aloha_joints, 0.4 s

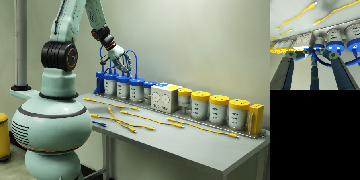R joints -23 23 118 -65 35 39, 500 80 229, 44 -35 -83, 75 65 13, 8, tips 0 -16 144, 10 3 146, -9 3 145. Torso joints 315. Base. Camera -978 -1271 676, 72 63 -27, 66 -75 0
[-0.403, 0.399, 2.061, -1.138, 0.610, 0.688, 0.06, 0.000, -0.016, 0.144, 0.010, 0.003, 0.146, -0.009, 0.003, 0.145, 0.315, 0.000, 0.000, 0.000]

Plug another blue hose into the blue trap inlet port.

[-0.244, 0.378, 2.040, -0.874, 0.335, 0.207, 0.13, 0.000, 0.003, 0.133, -0.021, -0.012, 0.121, 0.021, -0.012, 0.121, 0.315, 0.000, 0.000, 0.000]
